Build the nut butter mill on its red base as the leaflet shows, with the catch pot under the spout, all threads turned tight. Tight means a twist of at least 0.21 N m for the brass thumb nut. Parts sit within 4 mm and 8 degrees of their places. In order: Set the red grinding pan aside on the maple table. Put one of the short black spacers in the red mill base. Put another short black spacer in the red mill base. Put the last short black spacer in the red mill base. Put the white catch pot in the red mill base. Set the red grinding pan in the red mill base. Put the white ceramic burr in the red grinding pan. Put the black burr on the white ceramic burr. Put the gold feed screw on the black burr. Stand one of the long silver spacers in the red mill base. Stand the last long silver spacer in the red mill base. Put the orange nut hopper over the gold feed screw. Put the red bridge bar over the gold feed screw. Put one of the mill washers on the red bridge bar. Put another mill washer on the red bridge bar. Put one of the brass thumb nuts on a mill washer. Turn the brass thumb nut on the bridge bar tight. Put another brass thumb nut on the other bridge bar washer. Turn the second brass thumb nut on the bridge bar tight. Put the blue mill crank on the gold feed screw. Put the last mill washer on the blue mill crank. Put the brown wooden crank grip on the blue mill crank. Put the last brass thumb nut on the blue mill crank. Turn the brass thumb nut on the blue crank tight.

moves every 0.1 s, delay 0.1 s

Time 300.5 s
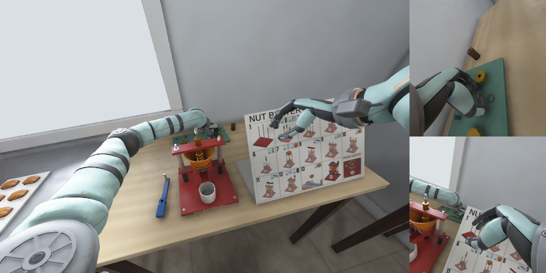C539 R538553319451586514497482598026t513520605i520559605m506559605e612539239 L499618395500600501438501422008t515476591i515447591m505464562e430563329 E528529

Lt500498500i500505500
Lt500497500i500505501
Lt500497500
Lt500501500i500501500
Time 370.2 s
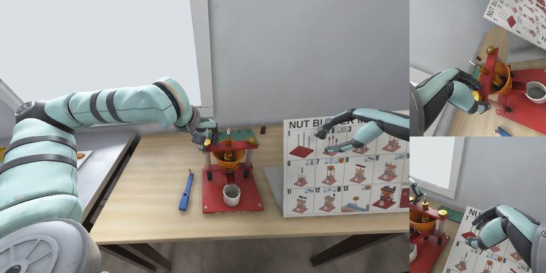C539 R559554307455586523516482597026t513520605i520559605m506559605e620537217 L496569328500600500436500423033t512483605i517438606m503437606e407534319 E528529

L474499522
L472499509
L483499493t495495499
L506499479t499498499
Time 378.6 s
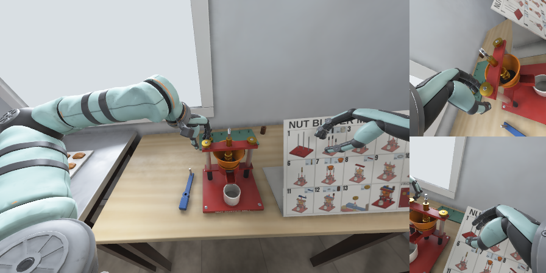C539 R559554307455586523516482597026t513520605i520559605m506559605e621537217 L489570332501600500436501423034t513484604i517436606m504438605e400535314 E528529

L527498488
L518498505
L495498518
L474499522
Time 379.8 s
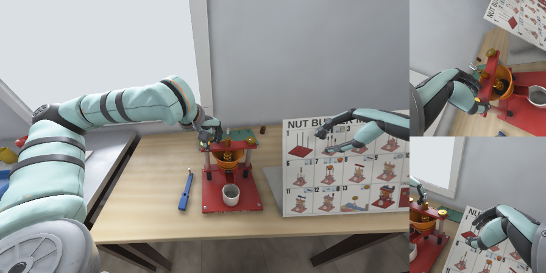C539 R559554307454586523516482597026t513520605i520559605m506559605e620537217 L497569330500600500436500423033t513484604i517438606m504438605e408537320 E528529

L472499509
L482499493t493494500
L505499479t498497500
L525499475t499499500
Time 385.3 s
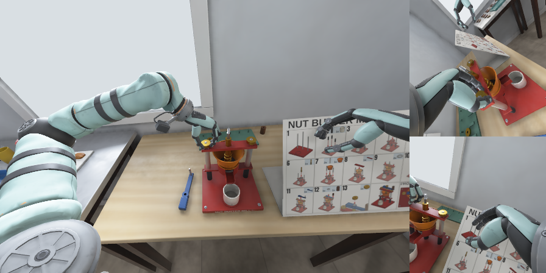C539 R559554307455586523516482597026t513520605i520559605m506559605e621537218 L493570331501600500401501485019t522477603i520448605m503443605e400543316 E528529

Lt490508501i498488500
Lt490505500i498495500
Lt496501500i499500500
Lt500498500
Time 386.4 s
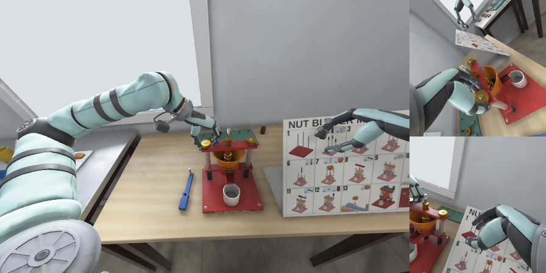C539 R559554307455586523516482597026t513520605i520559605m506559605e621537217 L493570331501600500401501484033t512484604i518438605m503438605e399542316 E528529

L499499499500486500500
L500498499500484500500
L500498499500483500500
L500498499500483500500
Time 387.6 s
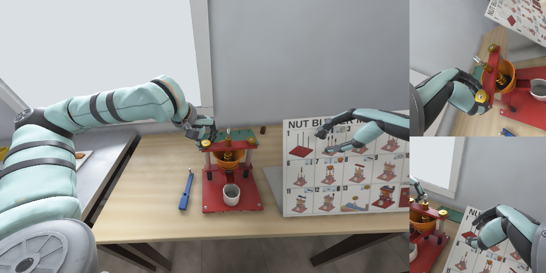C539 R559554307455586523516482597026t513520605i520559605m506559605e621537217 L493570331501600500433501425033t512484604i518438605m503438605e403537317 E528529

hold
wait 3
Lt501498500i500501500m500502500
Lt501496500i500503500m500504500
hold
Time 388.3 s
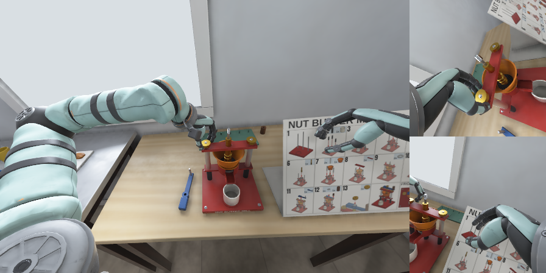C539 R559554307455586523516482597026t513520605i520559605m506559605e621537217 L493570331501600500436500423032t512483604i518438605m503439605e403536317 E528529

Lt500496500i500503500m500504500
Lt500501500i500503500m500504500
Li500503500m500504500
Li500503500m500499500
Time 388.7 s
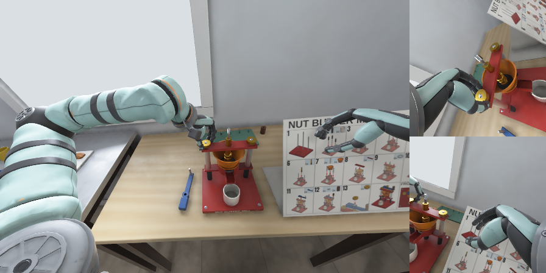C539 R559554307455586523516482597026t513520605i520559605m506559605e621537217 L493570331501600500436500423026t513482604i518443605m503444605e403536317 E528529

Li500503500
Li500503500
Lt500494500m500502500
Lt501483497i500509498m501506499
Lt501484496i500509497
Lt501484495i499510496m500505498
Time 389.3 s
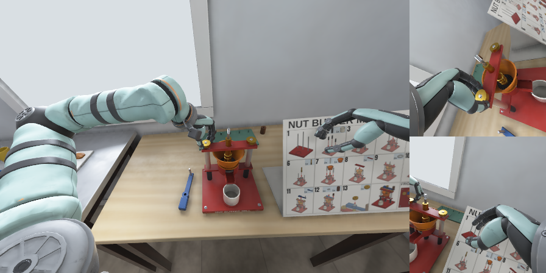C539 R559554307455586523516482597026t513520605i520559605m506559605e621537217 L493570331501600500436500423023t513480604i518445605m503444605e403536317 E528529

L500499499t502481494i499512496m500506497
Lt502478493i499513495m500507497
Li499513495
Lt503475492i499515495m500509497
Lt503475491i499516495
Lt503472490i499517494m501510497
L499498499500504500500t504467486i499520491m501512495
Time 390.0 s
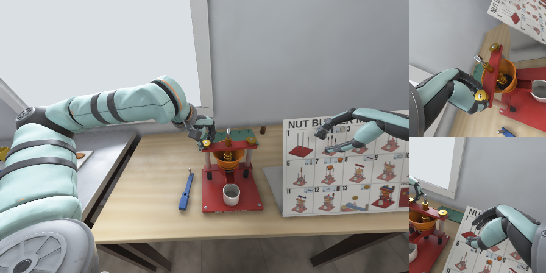C539 R559554307455586523516482597026t513520605i520559605m506559605e621537217 L493570331501600500436500423021t513479604i518446605m503445605e403536317 E528529

L499499499500513500500
L499499499500519500500m501512495
L499498500500521500500m501511496
L499499500500522500500
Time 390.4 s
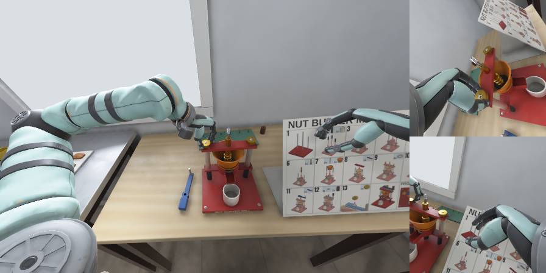C539 R559554307455586523516482597026t513520605i520559605m506559605e620537217 L493570331500600500422500438020t515479604i514446604m503446604e401537316 E528529

L499499499500522500500
L499498499500517499500t497468486i503521491m501509496
hold
Lt494470486
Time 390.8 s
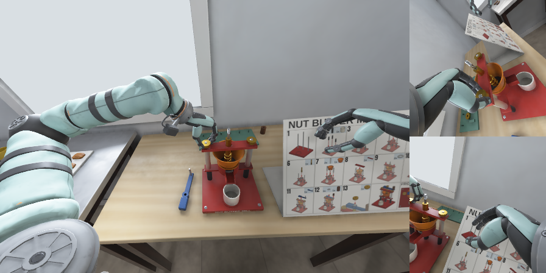C539 R559554307455586523516482597026t513520605i520559605m506559605e621537217 L493570331501600499408501461018t519477604i516446604m503447604e399540315 E528529

hold
Lt493470487i499520492
Lt496484495i499510497m501505498
Lt501500500i499500500m500501500
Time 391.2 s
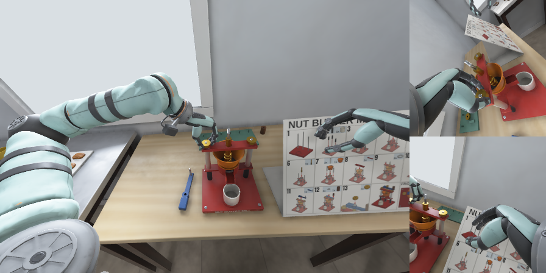C539 R559554307455586523516482597026t513520605i520559605m506559605e621537217 L493570331501600499408501461018t518478604i521448604m503447605e399540315 E528529

Lt501501500i497498500m500499500
Lt501501500i499498500
Lt500501500i499498500m500498500
Lt500501500i500497500m500497500
Lt497504500i499494500m500494500
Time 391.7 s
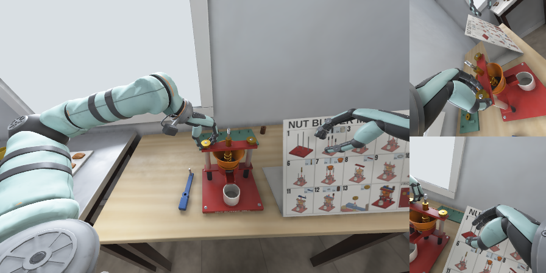C539 R559554307455586523516482597026t513520605i520559605m506559605e621537217 L493570331501600499408501462024t519481604i519444605m503445605e399540314 E528529

Lt495504500m500494500
Lt495502500
Lt496500500
hold
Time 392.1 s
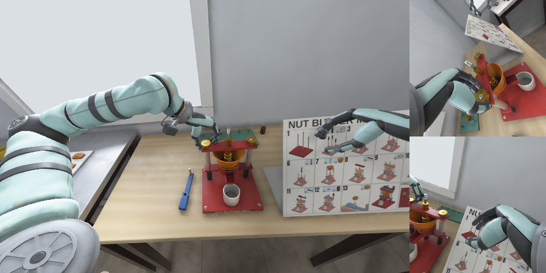C539 R559554307455586523516482597026t513520605i520559605m506559605e621537217 L493570331501600499408501462033t514484604i518439605m503438605e399540314 E528529

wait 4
L499499499
hold
hold
hold
L500498499500497501500
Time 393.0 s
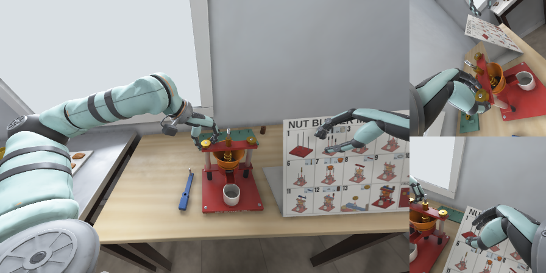C539 R559554307455586523516482597026t513520605i520559605m506559605e621537217 L493570331501600499408501462032t513483604i518439605m503438605e398540314 E528529

L500498499500493500500
L500498498501489500500
L500499498501486500500
L500499499500483500500
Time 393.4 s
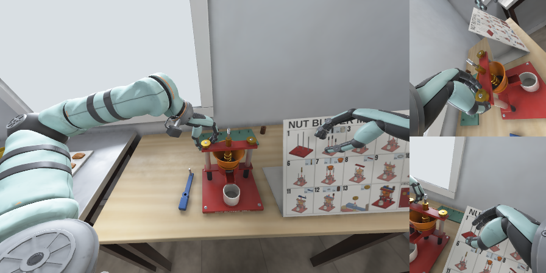C539 R559554307455586523516482597026t513520605i520559605m506559605e621537217 L493570331501600500415501448032t513483604i518439605m503438605e399538315 E528529

L500498499500482500500
L500498499500483500500
L500498499500486500500
L500498499500489500500
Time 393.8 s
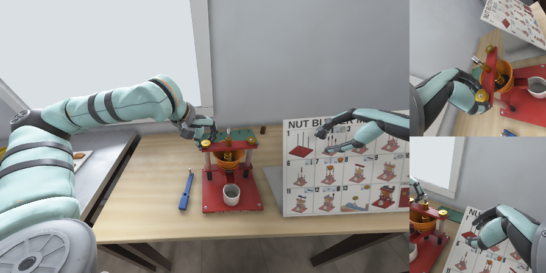C539 R559554307455586523516482597026t513520605i520559605m506559605e621537217 L493570331501600500429500430032t513483604i518439605m503438605e401537316 E528529

L499499499500492500500
L499499499500495500500
hold
hold
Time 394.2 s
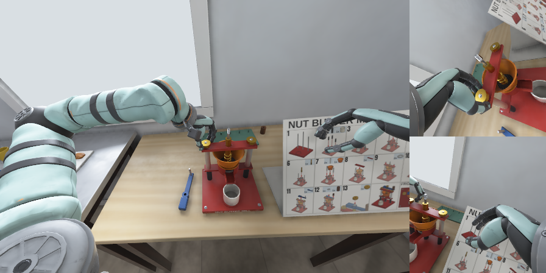C539 R559554307455586523516482597026t513520605i520559605m506559605e621537217 L493570331501600500437500423032t513483604i518439605m503438605e403536317 E528529

L504498488
L506498481
L491498496
L477498515m501502500
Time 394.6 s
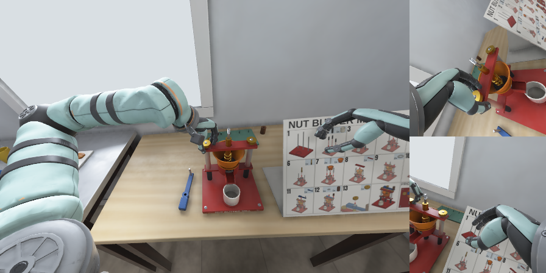C539 R559554307455586523516482597026t513520605i520559605m506559605e620537217 L494570327501600500436500423034t513483604i518439605m503435605e405536318 E528529

L485498521m501504499
L502498517i499503500m500503500
L520499499m500501500
L529499482
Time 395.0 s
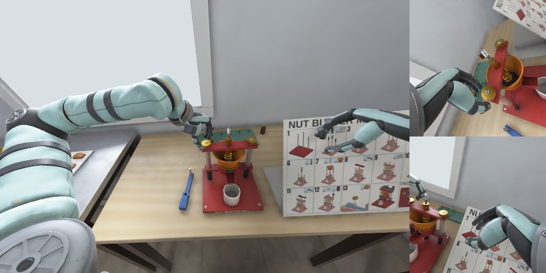C539 R559554307455586523516482597026t513520605i520559605m506559605e621537217 L492569335501600499437500423033t513483604i518438605m503438605e401536315 E528529

L516499475
L497498480t505495500
L478498499t501498500
L469498517
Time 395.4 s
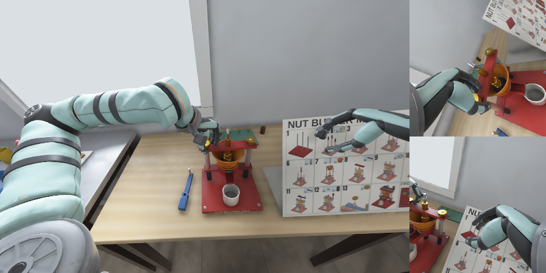C539 R559554307454586523516482597026t513520605i520559605m506559605e620537217 L492569328501600500436500423034t513483604i518438605m504435606e402535317 E528529

L482499523
L502499518
L521499500
L529499483
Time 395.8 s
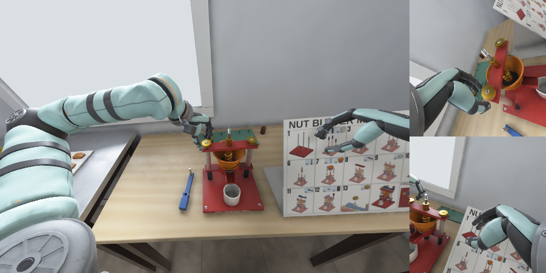C539 R559554307455586523516482597026t513520605i520559605m506559605e621537217 L491570335501600499436500423033t513483604i518438605m504438605e401536315 E528529

L512499485t502498500
L491499496501500500500t505494500
L486498500
hold
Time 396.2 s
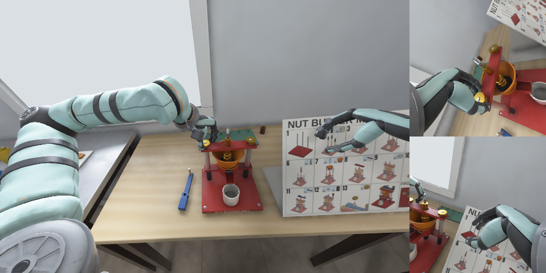C539 R559554307455586523516482597026t513520605i520559605m506559605e620537217 L493570331501600500436501423033t513484604i518438605m504438605e403536317 E528529

hold
hold
L501499500
hold
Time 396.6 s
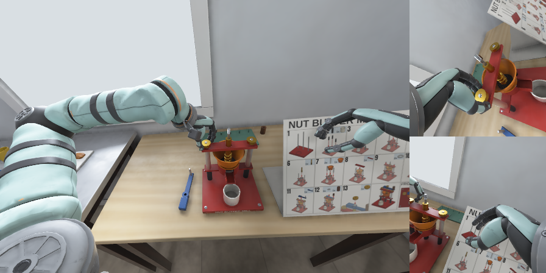C539 R559554307455586523516482597026t513520605i520559605m506559605e621537217 L493570331501600500436501423033t513483604i518438605m504438605e403536317 E528529

Lt500498500i500502500m500503500
L498498499t500496500i500505500m500505500
L498498500t500496500m500505500
L498499500t500496500i500505500m500505500
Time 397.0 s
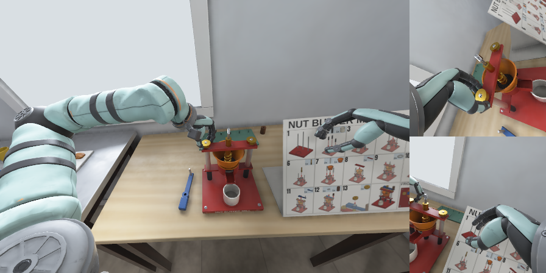C539 R559554307455586523516482597026t513520605i520559605m506559605e621537217 L492570331501600500436501423027t513481605i518441605m504441605e403536317 E528529

L499499500t499501500i500505500m500505500
Li501500500m500505500
Li500499500m500503500
L499499499500502500500t501485497i499508498m500503499
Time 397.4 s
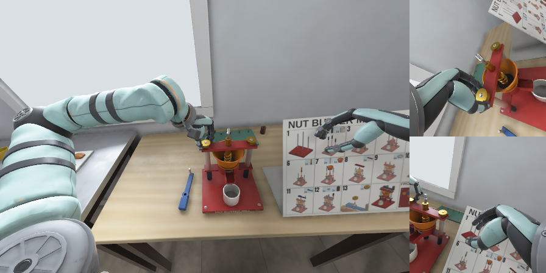C539 R559554307455586523516482597026t513520605i520559605m506559605e621537217 L492570332501600500436501423025t513482605i518443605m504446606e403536317 E528529

L499498498500509500500t502475493i499516495m500506497
L500498498500517500500t501482496i500511497m500505498
L501498499500521500500t501481494i500513496m500506497
L501498499500521500500t501478493i499515495m501507497
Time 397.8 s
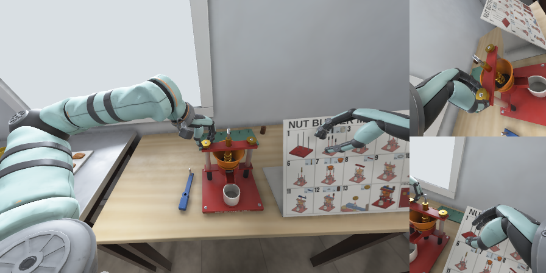C539 R559554307455586523516482597026t513520605i520559605m506559605e621537217 L492570332500600500424500435021t513479605i518444605m503447605e401537315 E528529

L501498498500521500500t502476491i499516494
L501498498500520500500t502475491i499517494
L501498498500513500500m500507497
Lt502472489i499519493m500508496
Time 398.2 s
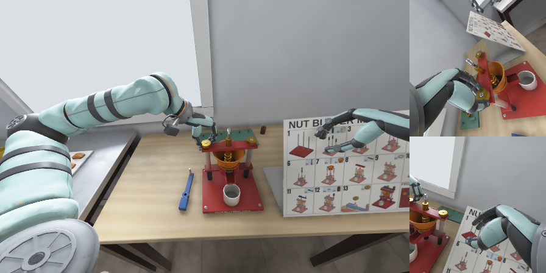C539 R559554307455586523516482597026t513520605i520559605m506559605e621537217 L492570332500600500408500460020t514479604i518445605m504447605e399539314 E528529

Lt502469487i499521492m500510496
Lt502468486i500522491
L500498498500501500500
L501498498500507500500
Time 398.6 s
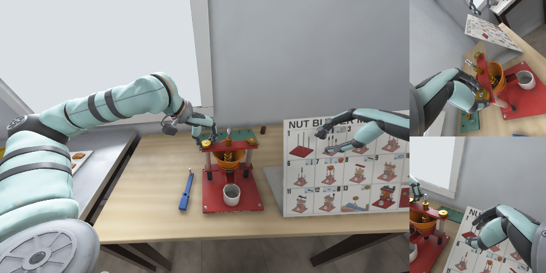C539 R559554307455586523516482597026t513520605i520559605m506559605e621537217 L492570332500600500407500462019t513478604i520445605m503448605e399539314 E528529

L501498497500513500500
L501498497500516500500
L501498497500515500500
L501498497500510500500t506468486i493521491
